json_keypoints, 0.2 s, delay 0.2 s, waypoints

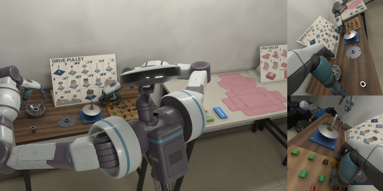R 702 -247 14, -5 4 -100, 43 90 1, 23, tips 24 27 133, 25 88 136, 9 54 93. L 784 217 153, 0 0 -100, -23 97 0, 119, tips 21 14 152, 30 -130 153, 6 -130 155. Camera -622 759 1326, 58 -57 -59, -62 -77 13
{"right": {"points": [707.5, -252.2, 133.5, 692.1, -266.9, 13.4, 711.0, -227.8, 14.1], "thumb": [24.1, 27.5, 133.3], "index": [25.1, 88.3, 135.5], "middle": [8.7, 54.5, 92.9]}, "left": {"points": [784.0, 216.9, 273.0, 767.8, 284.5, 153.1, 799.8, 149.3, 153.0], "thumb": [21.3, 14.2, 151.7], "index": [30.4, -130.0, 153.5], "middle": [5.8, -130.3, 154.6]}}

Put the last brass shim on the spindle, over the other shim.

{"right": {"points": [707.6, -252.5, 133.6, 693.8, -263.2, 13.5, 709.6, -231.7, 14.1], "thumb": [24.1, 32.5, 133.3], "index": [26.2, 80.8, 135.5], "middle": [8.7, 54.5, 92.3]}, "left": {"points": [783.6, 217.3, 272.9, 766.5, 284.4, 152.8, 800.6, 149.7, 153.1], "thumb": [21.4, 13.5, 152.2], "middle": [5.9, -130.2, 154.6]}}
